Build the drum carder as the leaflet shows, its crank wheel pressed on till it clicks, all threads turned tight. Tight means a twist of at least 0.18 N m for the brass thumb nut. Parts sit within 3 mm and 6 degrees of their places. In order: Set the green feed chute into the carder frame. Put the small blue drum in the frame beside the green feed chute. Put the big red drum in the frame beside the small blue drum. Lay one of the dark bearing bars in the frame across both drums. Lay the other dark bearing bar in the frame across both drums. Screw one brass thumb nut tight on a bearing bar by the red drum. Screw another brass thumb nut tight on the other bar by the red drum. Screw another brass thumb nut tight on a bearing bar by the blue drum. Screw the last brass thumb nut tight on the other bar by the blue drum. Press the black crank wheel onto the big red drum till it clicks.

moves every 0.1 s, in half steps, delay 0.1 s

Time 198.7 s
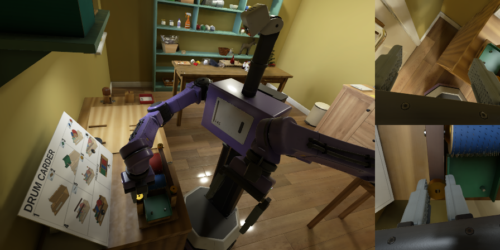C535 R476651343500600500589499545024e483613424 L536604308463587467433500574094e639572320

hold
hold
R502500500500502500512
hold
hold
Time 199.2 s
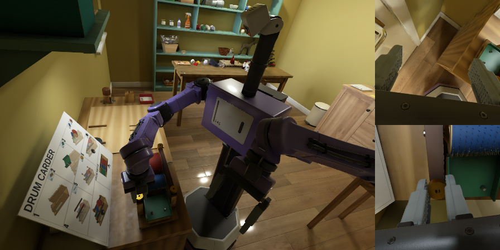C535 R476651343501600500590499544032e483613424 L536604308463587467433500574094e639572320

hold
R498496500
R498478502
R496454508
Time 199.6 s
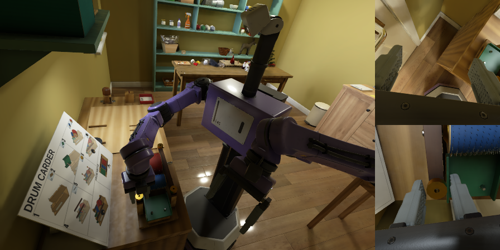C535 R477651343501600500590499544036e483613424 L536604308463587467433500574094e639572320

R486430528496502498500
R475418552492504500513
R459424576486506504500
R449438593480506512522
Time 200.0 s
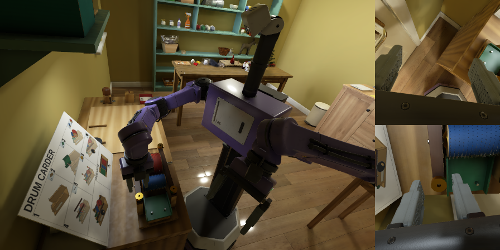C535 R474639348500600497591501542049e479609428 L536604308463587467433500574094e639572320

R443464599474508518500
R441482601470508524514
R437494601468510526500
R431496605470510526513
